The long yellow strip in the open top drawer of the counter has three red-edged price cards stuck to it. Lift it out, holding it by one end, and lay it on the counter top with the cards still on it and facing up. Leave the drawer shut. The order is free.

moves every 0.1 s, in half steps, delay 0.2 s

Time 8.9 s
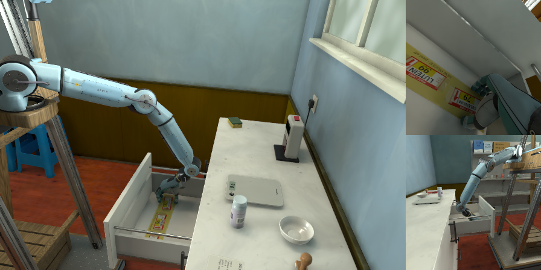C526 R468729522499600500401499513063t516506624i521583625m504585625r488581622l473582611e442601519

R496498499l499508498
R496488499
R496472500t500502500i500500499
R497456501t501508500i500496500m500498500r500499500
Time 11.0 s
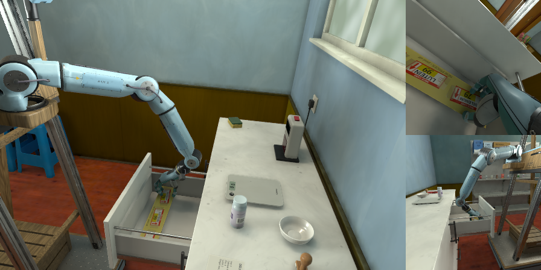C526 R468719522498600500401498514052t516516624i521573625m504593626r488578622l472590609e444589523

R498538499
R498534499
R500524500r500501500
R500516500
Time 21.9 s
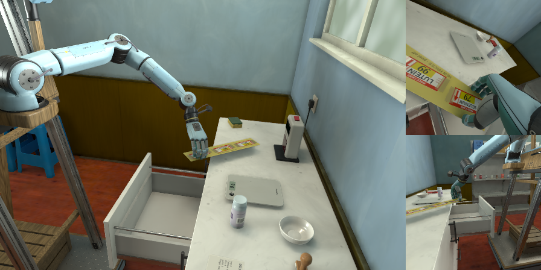C526 R506660526500600498552499414061t514509624i521583625m505587625r488579622l472581609e409558565

R587506490503428499500
R585506489503428499500
R580510491503434499500
R572512495503440497500
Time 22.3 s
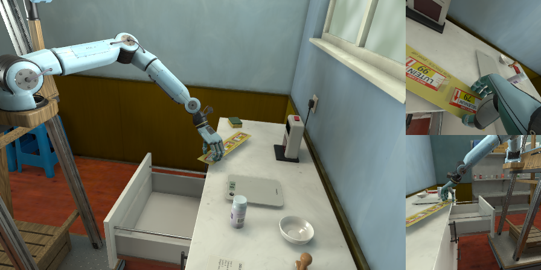C526 R521662524500600498584499445061t514509624i521583625m505587625r488579622l472581609e418556557

R556518498503452497500
R541524498503466497500
R522528499503482499500
R509526499
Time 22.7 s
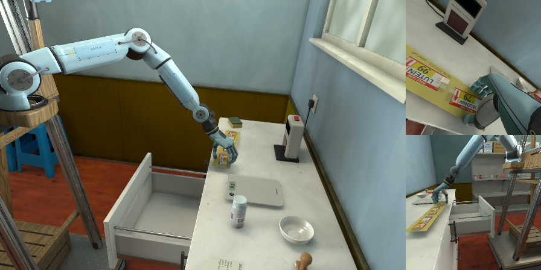C526 R533665524501600499597499477061t514509624i521583625m505587625r488579622l472581609e435547536

R503520499
R498514499
R498506499
hold
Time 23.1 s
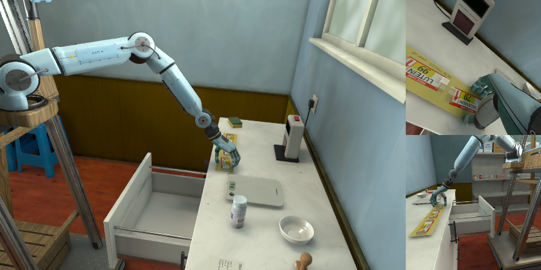C526 R535670523501600499598499482061t514509624i521583625m505587625r488579622l472581609e440550530

hold
R498498499
Rt502512500i499495500m500497500r500503500l500503500
Rt501501501i499503501m499502500r500509500l501506500
Rt501493500i500508500m499506500r500513500l500511498
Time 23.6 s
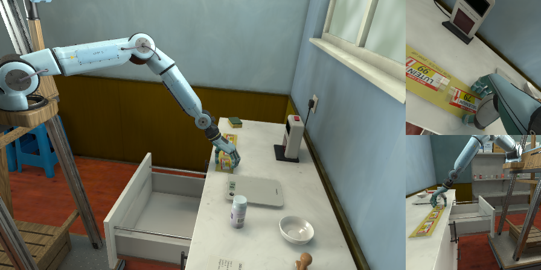C526 R535671523501600500598499482061t514509624i521583625m505587625r488579622l472582609e440551530

Rt500490500i500509500l501507499
Rm500504500
Rt500496500i500502500r500502500l500501500
Rl500502499
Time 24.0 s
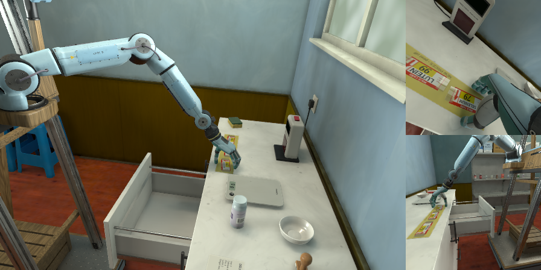C526 R535671523501600500598499482074t515503625i521592626m504592626r488592622l473592608e441551530

hold
Rt500501500
hold
Rl499503499
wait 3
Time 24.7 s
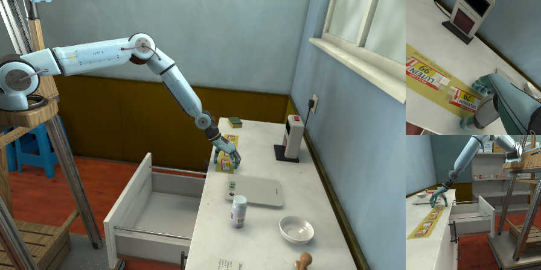C526 R535671523501600500598499482077t515501625i521593626m504593626r488593622l473592608e441551529

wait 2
R498492499t500496500i500504500m500504500r500504500l500503499
R498484499t500493500i500507500m500507500r500508500l500506497
R496470500t500490499m500510500r500509500l500508496
R489462502t500491498i500509498m500510499r500508500l500507496
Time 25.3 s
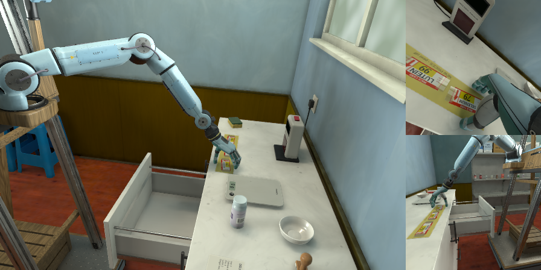C526 R535671523501600500598499482081t515499625i521595626m504595626r488595622l472596607e441551529

R468458505500502500500m500507500r500506500l499506497
R445462509500504500500i500505499
R409472515500506500500
R382484520500510500500
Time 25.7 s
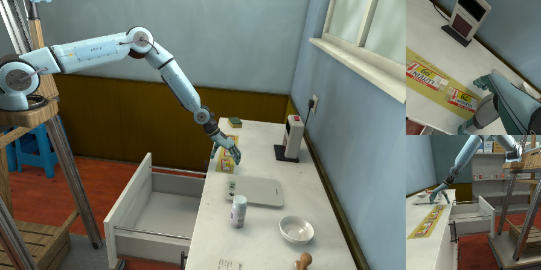C526 R532665524501600500598499481096t515489623i521605624m504606625r488606622l472602603e439545530

R358494526500512500500
R349498527500512500500
R345500527500512500500
R343502527500512500500
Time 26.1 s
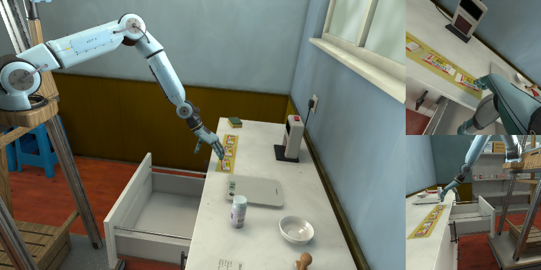C526 R512662528502600500597498476096t515488623i521606624m504607626r488606622l472604602e430535538

R343502527498512499500
R343502527497514497500
R343502527496514494500
R342502529495514492500
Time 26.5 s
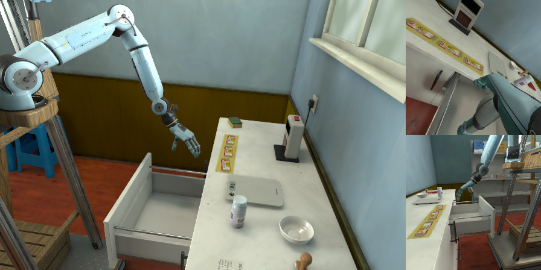C526 R485663533502600500595498469096t515488623i521606624m504607626r488606622l472604602e416528550

R343502527493512489500
R342502529493512489500
R343504527493512489500
R345510527495512490500
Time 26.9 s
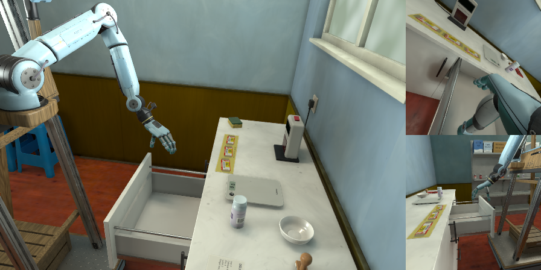C526 R458663538508600497592491461096t515488623i521606624m504607626r488606622l472604602e394528565

R352522524495510490500e325546546
R364538522496508492500e372540527
R387562516e434546518
R415582511
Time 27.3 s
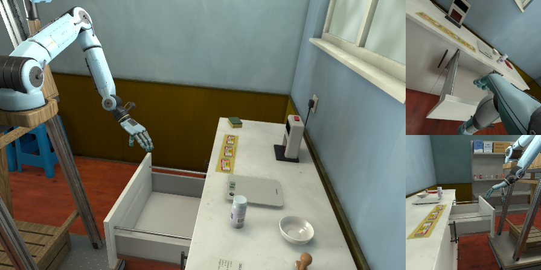C526 R431666542514599493588484456096t515488623i521606624m504607626r488606622l472604602e362535577

R447602506
R471612504
R487608501500500500500
R496596500
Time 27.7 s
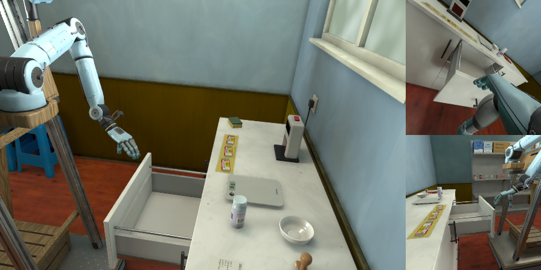C526 R417680544515598492587483454096t515488623i521606624m504607626r488606622l472604602e352545580

R498570499
R499548497
R498524499
hold
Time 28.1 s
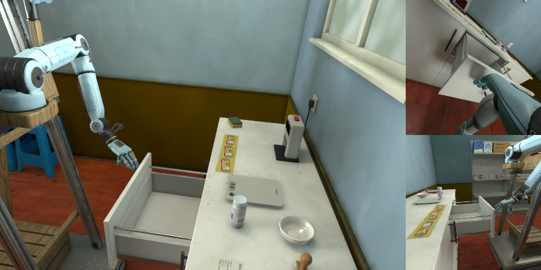C526 R416696544515598492587482454096t515488623i521606624m504607626r488606622l472604602e353563583

hold
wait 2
R505498498
R511498498
R523498496
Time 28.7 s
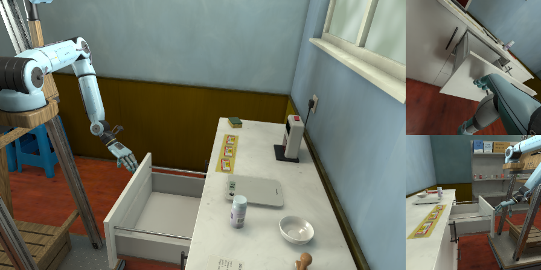C526 R416699544515598492587483454096t515488623i521606624m504607626r488606622l472604602e354566583

R534500496
R550500491
R568498489
R587498485
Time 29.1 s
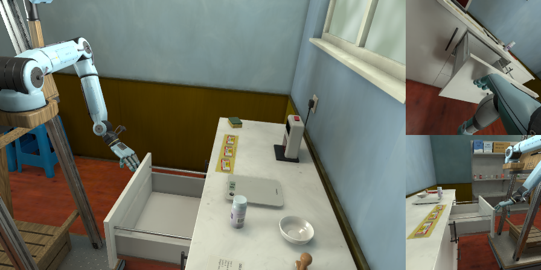C526 R421699544515599492587483454096t515488623i521606624m504607626r488606622l472604602e356566583

R604498483i501505498
R615498483i501506498m501503499
R620498483i501507498m501503499
R624496482i501508497
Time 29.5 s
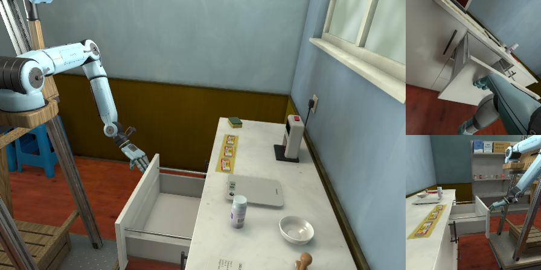C526 R435699542515599492587483454096t515488623i521601626m503605626r488606622l472604602e366568582

R624496482m501503499
R625496480i502507497
R624498482i502507497e555538480
R624496482e548544480
